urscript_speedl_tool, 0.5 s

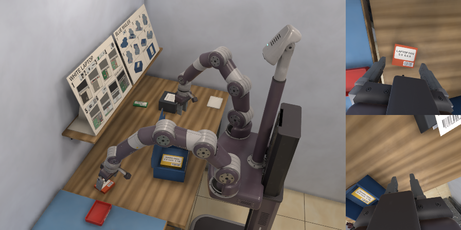R 104 1238 1588, -2 100 2, 62 0 79, 35. L -260 1312 1123, -25 95 18, 56 -1 83, 94. Base. Camera 2174, 3 62 78, 100 -4 0

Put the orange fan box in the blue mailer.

speedl(in_tool([0.000, 0.000, 0.000, 0.00, 0.00, 0.00]), a=5) # right
rq_move(160) # right
speedl(in_tool([0.001, 0.005, 0.076, 0.01, -0.20, 0.02]), a=5) # left
rq_move(0) # left
set_base([0.000, 0.000, 0.000])
